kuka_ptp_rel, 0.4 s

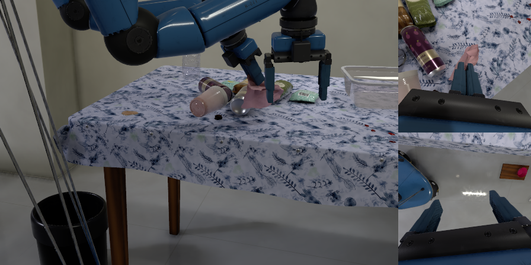R joints 10 15 99 3 -109 111, 531 -286 907, 10 3 -99, 86 -50 7, 94. L joints -29 20 77 -18 -67 -148, 628 -19 872, 58 0 -82, 0 -100 0, 6. Torso joints 711. Camera -62 -963 1145, 45 82 -34, 88 -48 1

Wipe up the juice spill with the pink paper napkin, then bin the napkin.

L: GRIP(2.3)
